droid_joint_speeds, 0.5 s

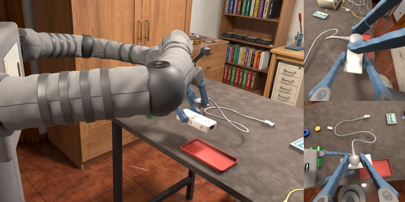R joints 95 11 -91 83 -132 77 -154, 662 93 164, 50 28 -82, 49 -87 0, 34. L joints 74 48 -78 94 -99 54 -36, 645 118 97, 36 -63 -69, -87 -49 0, 54. Camera 259 -767 558, 24 89 -40, 97 -25 4

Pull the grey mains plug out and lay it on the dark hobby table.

[-0.03, -0.02, -0.01, -0.16, 0.00, -0.03, -0.02, 1.00, -0.02, -0.03, -0.02, 0.02, -0.05, -0.04, 0.07, 0.65]
